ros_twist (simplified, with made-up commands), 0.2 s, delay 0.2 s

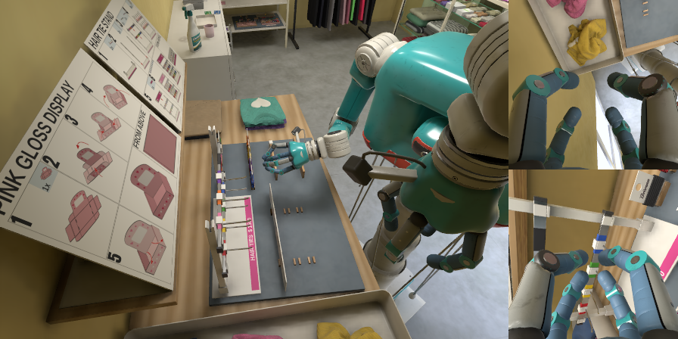R 372 -325 230, 79 -53 -31, 7 58 -81, 19, tips 0 -16 123, 16 0 123, 0 16 123, -16 0 123. L 502 142 552, 0 0 -100, 0 -100 0, 42, tips 0 28 123, 28 0 123, 0 -28 123, -28 0 123. Base. Camera 750 185 861, -37 -58 -72, -82 57 -3

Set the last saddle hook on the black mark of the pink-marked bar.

right_twist: {linear: {x: -0.161, y: -0.155, z: -0.094}, angular: {x: 0.21, y: 0.14, z: -0.03}}
right_gripper: {position: 0.019}
right_thumb: {thumb_x: 0.000, thumb_y: 0.000, thumb_z: 0.000}
right_index: {index_x: 0.000, index_y: 0.000, index_z: 0.000}
right_middle: {middle_x: 0.000, middle_y: 0.000, middle_z: 0.000}
right_ring: {ring_x: 0.000, ring_y: 0.000, ring_z: 0.000}
left_twist: {linear: {x: 0.000, y: 0.000, z: 0.000}, angular: {x: 0.00, y: 0.00, z: 0.00}}
left_gripper: {position: 0.042}
left_thumb: {thumb_x: 0.000, thumb_y: 0.000, thumb_z: 0.000}
left_index: {index_x: 0.000, index_y: 0.000, index_z: 0.000}
left_middle: {middle_x: 0.000, middle_y: 0.000, middle_z: 0.000}
left_ring: {ring_x: 0.000, ring_y: 0.000, ring_z: 0.000}
cmd_vel: {linear: {x: 0.000, y: 0.000}, angular: {z: 0.00}}
